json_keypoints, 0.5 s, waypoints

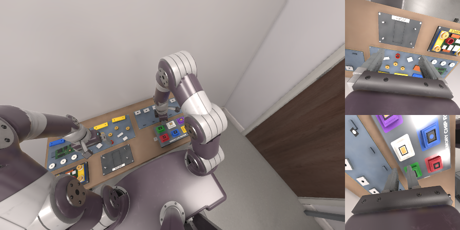R 383 -145 70, 0 1 -100, -97 26 0, 25. L 332 219 164, 0 0 -100, 0 100 0, 94. Base. Camera 5 -30 743, 49 -24 -84, -43 -90 0
{"right": {"points": [383.7, -145.9, 190.3, 405.2, -151.1, 70.2, 361.6, -139.3, 70.4]}, "left": {"points": [332.0, 218.9, 284.0, 332.3, 276.2, 164.2, 332.3, 162.2, 163.8]}, "base": [0.0, 0.0, 0.000]}

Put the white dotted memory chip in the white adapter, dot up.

{"right": {"points": [429.2, -211.7, 180.3, 443.5, -229.0, 60.3, 415.1, -193.9, 60.3]}, "left": {"points": [331.9, 218.6, 284.1, 331.9, 275.7, 164.2, 331.8, 161.7, 164.1]}}
